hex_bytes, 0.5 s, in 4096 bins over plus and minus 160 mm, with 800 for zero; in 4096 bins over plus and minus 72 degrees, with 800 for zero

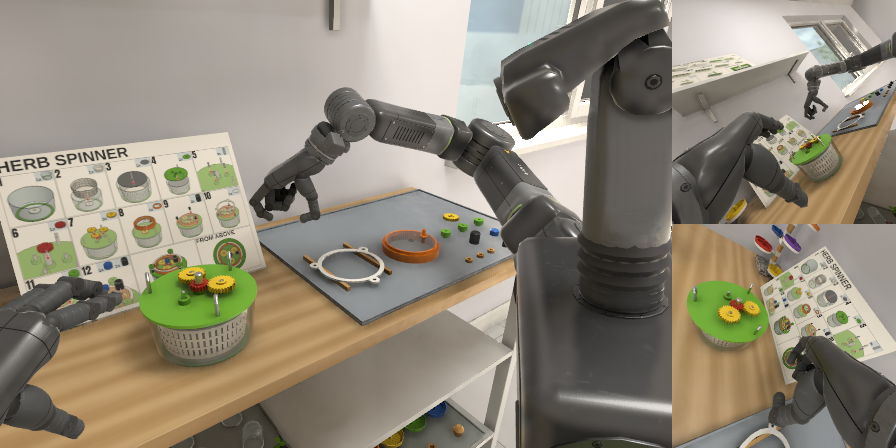R -82 319 723, -1 100 0, -100 -1 5, 30, tips 16 16 107, 16 78 107, 6 44 74, -10 40 66, -21 39 60. L -225 286 323, 12 64 76, -10 77 -63, 96, tips 15 12 123, 21 -106 124, 4 -106 125, -13 -107 122, -28 -104 102. Base. Camera 467, 1 40 92, 100 -2 0

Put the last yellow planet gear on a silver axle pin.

4083D28EB8018078F1B008008008008008008008008008008008008008008008008027F9806800800800000800800800800800800800800800800800800800800800800800800
